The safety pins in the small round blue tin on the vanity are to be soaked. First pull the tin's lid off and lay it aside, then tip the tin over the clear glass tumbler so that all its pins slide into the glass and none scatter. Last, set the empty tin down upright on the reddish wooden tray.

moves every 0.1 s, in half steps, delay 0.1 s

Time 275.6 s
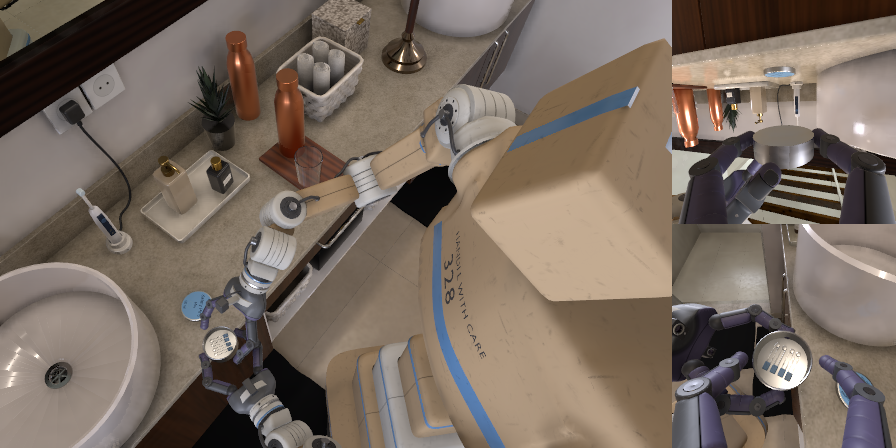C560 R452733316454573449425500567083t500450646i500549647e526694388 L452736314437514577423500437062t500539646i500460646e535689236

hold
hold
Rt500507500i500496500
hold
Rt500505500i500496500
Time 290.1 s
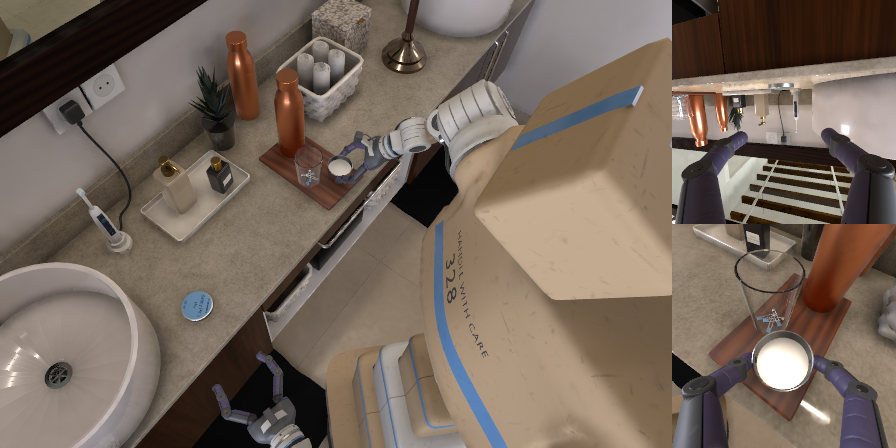C560 R513749439432572514516496599062t500460646i500538647e599688392 L462742302437514577423500437086t500552646i500449647e542693224

R501524502494506499500
R502520499
R502510499
hold
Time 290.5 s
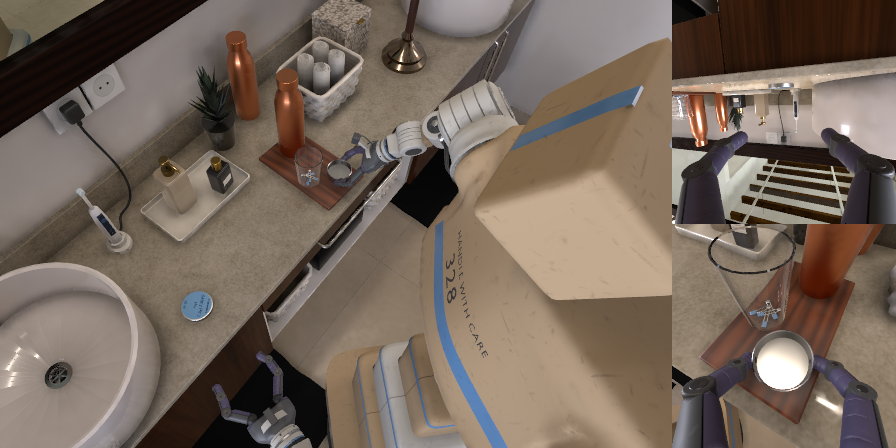C560 R513754439433573513520500598062t500460646i500538647e597690392 L462742302437514577423500437086t500552646i500449647e542693224

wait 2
Rt500506499i500491499
Rt500501500i500499500
Rt500498500i500502500
Rt500496500i500504500
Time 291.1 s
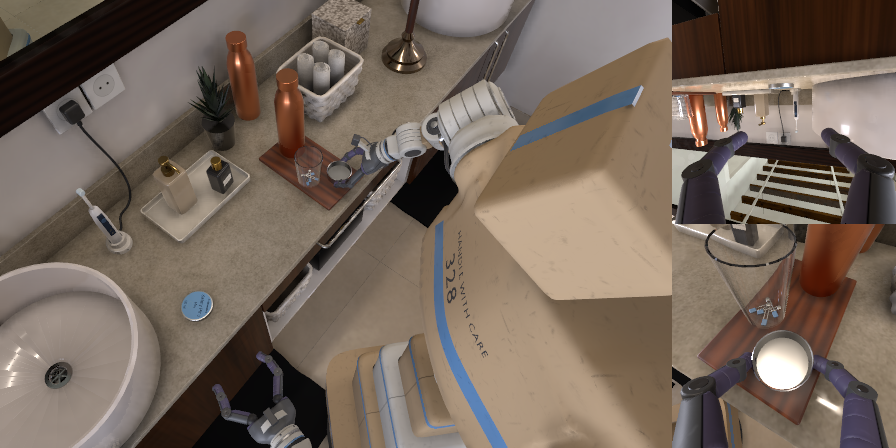C560 R513755439433573513520500598064t500458646i500539647e597690392 L462742302437514577423500437086t500552646i500449647e542693224

Rt500490500i500511500
hold
Rt500496500i500507500
Ri500502500
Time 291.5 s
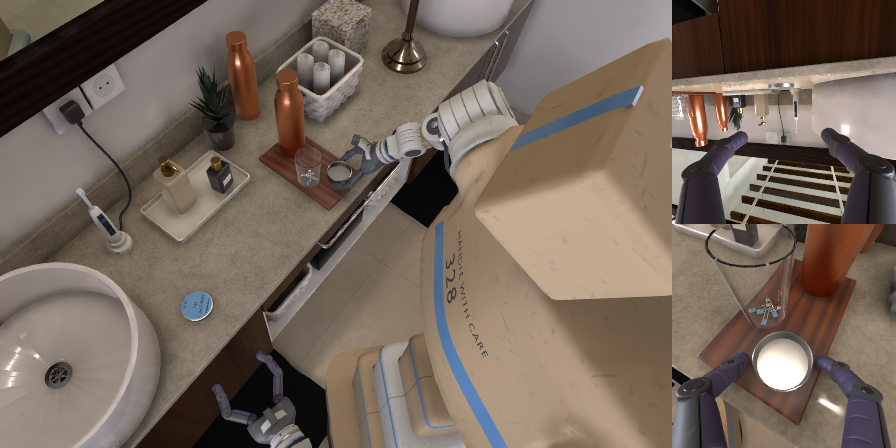C560 R513755439433573513520500598083t500449646i500549647e597690392 L462742302437514577423500437086t500552646i500449647e542693224

R508490497
R517476496
R531462493
R546448489
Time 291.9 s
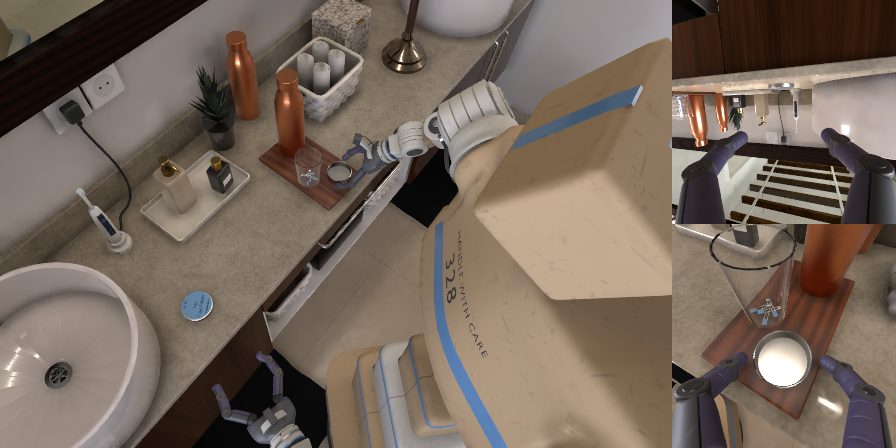C560 R515752439433573513520500598083t500450646i500550647e601688391 L462742302437514577423500437086t500552646i500449647e542693224

R557444487
R566442486
R564448487
R555458488
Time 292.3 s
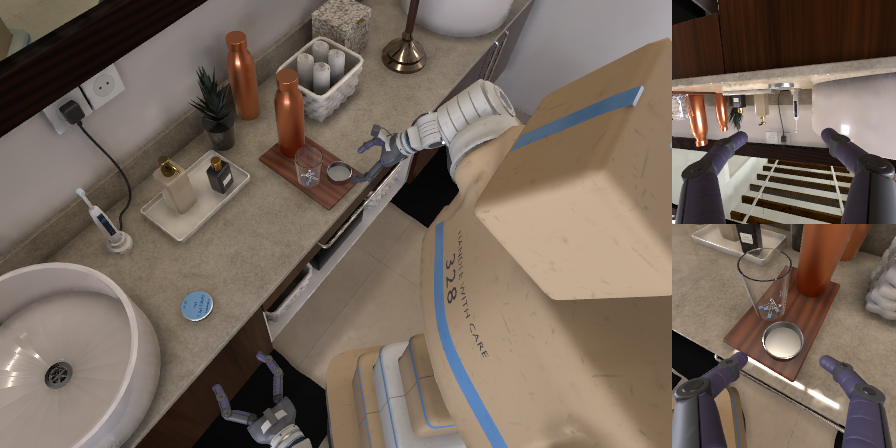C560 R527740436433573514520500598083t500450646i500550647e611679387 L462742302437514577423500437086t500552646i500449647e542693225

R536474492
R517486496
hold
hold
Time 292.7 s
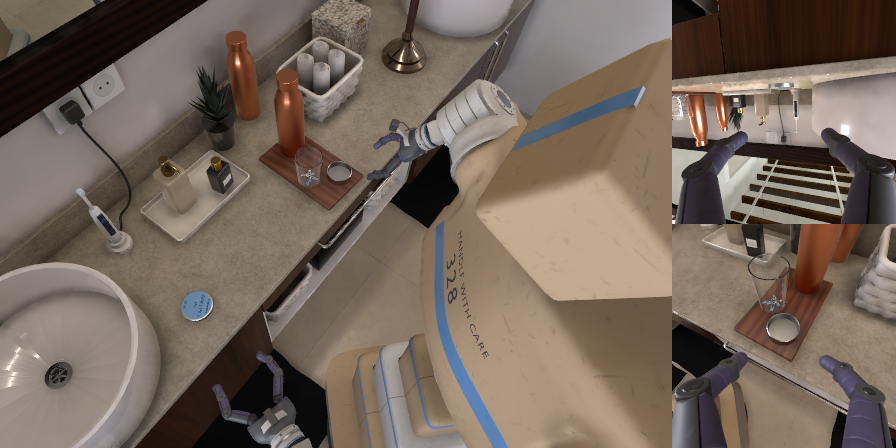C560 R533736435433573513520500598083t500450646i500550647e615676385 L462742302437514577423500437086t500552646i500449647e542693225

hold
hold
hold
hold
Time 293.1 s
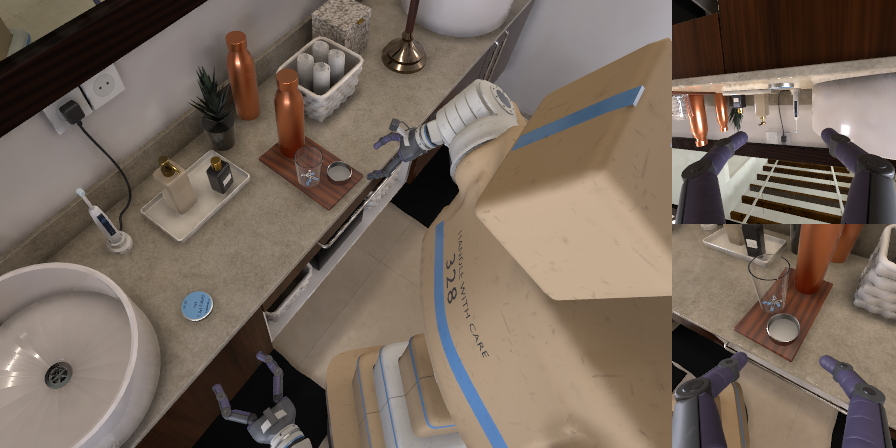C560 R533736435433573513520500598083t500450646i500550647e615676385 L462742302437514577423500437086t500552646i500449647e542693225

hold
hold
hold
hold
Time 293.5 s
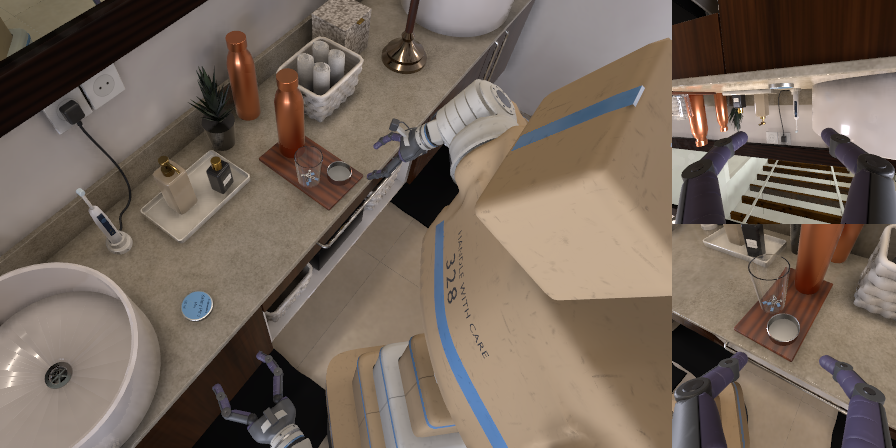C560 R533736435433573513520500598083t500450646i500550647e615676385 L462742302437514577423500437086t500552646i500449647e542693225

done
